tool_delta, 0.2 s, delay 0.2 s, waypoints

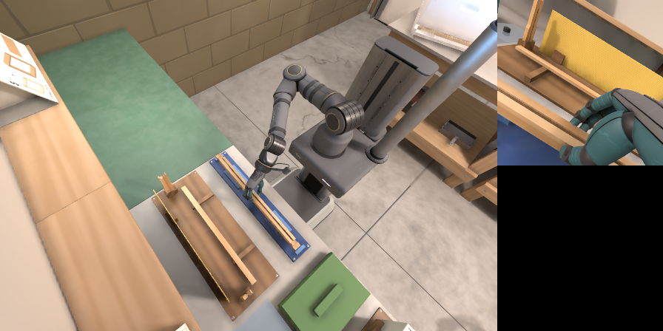R 74 833 340, 8 95 -32, -79 -14 -60, 22, tips 13 20 104, 20 55 106, 5 55 105. Base. Camera 892, 5 87 50, 100 -6 0

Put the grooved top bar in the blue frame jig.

R498488507501500499486t501516496i499491498m500493498 B500500500
